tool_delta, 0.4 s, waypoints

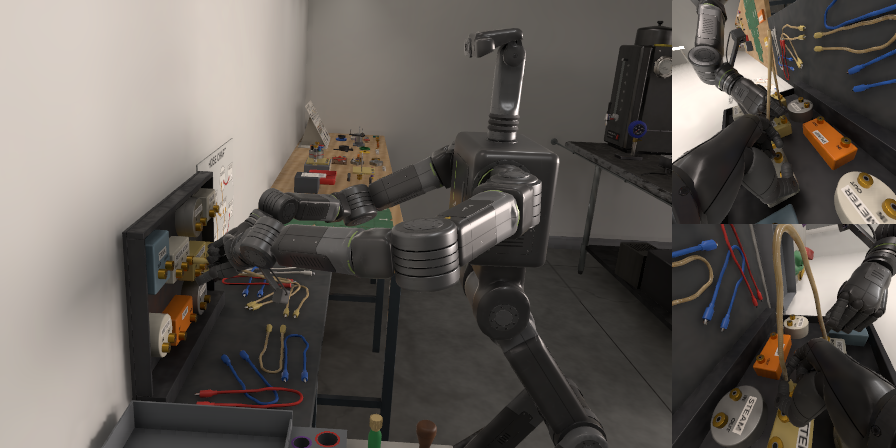R -253 527 1265, -72 69 2, -4 0 -100, 0, tips 17 36 106, 19 53 108, 6 45 62, -10 43 55, -22 42 50. L -247 471 1124, -85 51 12, -20 -10 -97, 13, tips 18 -27 106, 17 -67 108, 6 -44 74, -10 -40 66, -21 -39 59. Base. Camera 1513, 1 29 96, 100 -4 0

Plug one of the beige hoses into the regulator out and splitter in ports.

R497503500501501499500t501506498i501493496m500499501r500499501l500500500 L500500500500500500501t500500500i500500500m500500500r500500500l500500499 B500500500
